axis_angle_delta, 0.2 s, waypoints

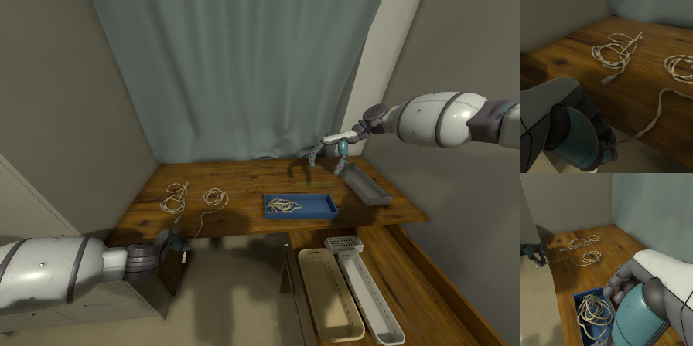R 761 -262 361, -41 29 -86, 58 82 0, 76, tips 21 10 153, 30 106 155, 6 106 154. L 582 308 93, 34 -40 -85, -64 -76 10, 0, tips 21 -44 155, 29 -63 155, 7 -59 154. Base. Head 0 36. Camera 175 0 750, 81 0 -58, 0 -100 0

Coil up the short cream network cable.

right position: 0.0 0.0 0.0; rotation: 0.07 -1.00 0.03 0.1; gripper: 7.6; thumb: 0.0 -0.1 0.0; index: 0.0 0.0 0.0; middle: 0.0 0.0 0.0
left position: 0.6 -0.3 4.5; rotation: -0.25 0.00 0.97 0.5; thumb: 0.3 -3.5 -1.4; index: 0.0 2.3 -0.9; middle: 0.0 0.7 -0.4
base: 0.0 0.0 0.0
head: 0.0 -0.1
